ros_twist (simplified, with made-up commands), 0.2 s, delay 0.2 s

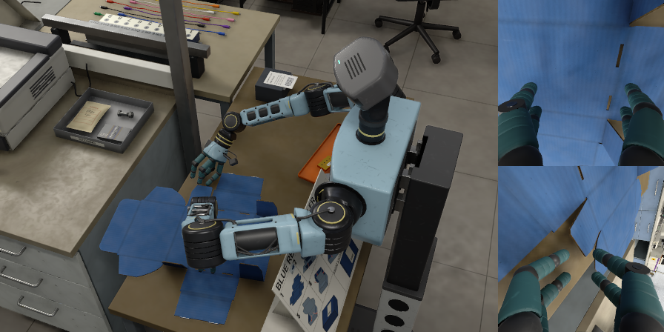R 611 -129 34, 30 67 -68, 29 62 73, 30, tips 18 -23 131, 19 23 131, -19 23 131, -19 -23 131. L 451 128 46, 4 -10 -99, -23 97 -11, 112, tips 18 66 131, 19 -66 131, -19 -66 131, -19 66 131. Base. Camera -106 1017 1491, 29 -62 -72, -92 -39 -4

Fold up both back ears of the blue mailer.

right_twist: {linear: {x: -0.004, y: 0.004, z: -0.006}, angular: {x: 0.00, y: 0.00, z: 0.00}}
right_gripper: {position: 0.030}
right_thumb: {thumb_x: 0.000, thumb_y: 0.000, thumb_z: 0.000}
right_index: {index_x: 0.000, index_y: 0.000, index_z: 0.000}
right_middle: {middle_x: 0.000, middle_y: 0.000, middle_z: 0.000}
right_ring: {ring_x: 0.000, ring_y: 0.000, ring_z: 0.000}
left_twist: {linear: {x: -0.026, y: 0.026, z: -0.021}, angular: {x: 0.11, y: 0.05, z: -0.09}}
left_gripper: {position: 0.112}
left_thumb: {thumb_x: 0.000, thumb_y: 0.000, thumb_z: 0.000}
left_index: {index_x: 0.000, index_y: 0.000, index_z: 0.000}
left_middle: {middle_x: 0.000, middle_y: 0.000, middle_z: 0.000}
left_ring: {ring_x: 0.000, ring_y: 0.000, ring_z: 0.000}
cmd_vel: {linear: {x: 0.000, y: 0.000}, angular: {z: 0.00}}
